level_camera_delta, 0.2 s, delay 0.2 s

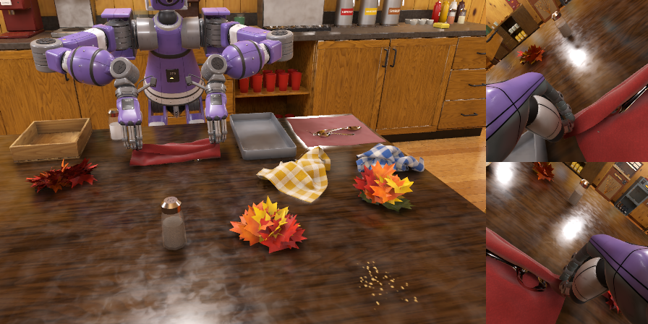R -317 449 1042, 0 100 0, 24 0 -97, 0, tips 16 46 121, 21 58 125, 5 56 124, -12 54 121. L -92 450 1084, 0 100 0, -13 0 99, 0, tips 15 -47 121, 21 -55 124, 4 -55 124, -13 -52 122. Base. Camera 1258, 0 44 90, 100 0 0

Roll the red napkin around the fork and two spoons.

R499504503500500500500t501511496i499489496m500497499r500501500 L500503502t502490496i499508497m501503499r500500500 B500500500
